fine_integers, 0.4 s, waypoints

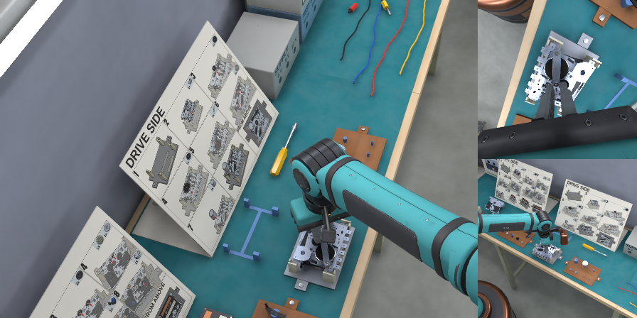R 593 -152 845, 0 0 -100, 55 84 0, 12. Camera 178 419 2014, 45 -42 -79, -77 -63 -10
59299,-15210,84508,-8969,-30103,-56,1161

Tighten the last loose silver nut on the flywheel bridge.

59287,-14946,84569,-4700,-31045,-32,0
